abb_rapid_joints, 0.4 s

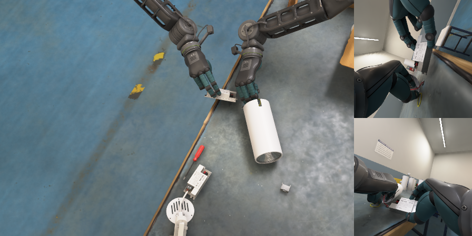R joints 39 13 -94 74 -73 -32 146, 479 166 43, 35 65 -67, 70 29 65, 34, tips 15 22 124, 23 71 125, 6 71 125, -10 43 56. L joints 29 48 -89 101 -43 -81 84, 470 286 22, 50 56 -67, -86 19 -48, 4, tips 15 -33 124, 16 -60 125, 6 -43 75, -10 -40 66. Torso joints 409. Base. Camera 1242 498 1352, -42 -27 -87, -42 90 -8
T_ROB_R: MoveAbsJ [39.2,13.3,-94.5,74.2,-72.9,-32.3,145.6], vmax, fine, tool0;
T_ROB_R: g_MoveTo 34.2;
T_ROB_R: Set_thumb [14.9,22.0,124.2];
T_ROB_R: Set_index [23.4,71.3,125.5];
T_ROB_R: Set_middle [6.4,70.9,124.8];
T_ROB_R: Set_ring [-10.0,43.4,55.6];
T_ROB_L: MoveAbsJ [29.4,48.3,-88.6,100.8,-42.5,-81.1,84.2], vmax, fine, tool0;
T_ROB_L: g_MoveTo 4.3;
T_ROB_L: Set_thumb [15.1,-32.6,124.0];
T_ROB_L: Set_index [15.8,-60.4,125.1];
T_ROB_L: Set_middle [6.2,-43.4,74.6];
T_ROB_L: Set_ring [-10.2,-40.1,65.9];
Set_torso [409.0];
Set_base [0.0,0.0,0.0];

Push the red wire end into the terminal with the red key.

T_ROB_R: g_MoveTo 19.0;
T_ROB_R: Set_thumb [17.6,50.9,115.2];
T_ROB_R: Set_index [21.7,55.8,121.5];
T_ROB_R: Set_middle [5.8,57.9,120.1];
T_ROB_R: Set_ring [-9.9,42.8,55.8];
T_ROB_L: MoveAbsJ [29.4,48.3,-88.6,100.5,-42.5,-80.9,84.3], vmax, fine, tool0;
T_ROB_L: g_MoveTo 0.0;
T_ROB_L: Set_thumb [15.1,-37.7,124.0];
T_ROB_L: Set_index [15.8,-55.9,125.1];
T_ROB_L: Set_middle [6.1,-43.3,74.6];
T_ROB_L: Set_ring [-10.2,-40.2,66.4];
Set_base [0.0,-0.1,0.0];
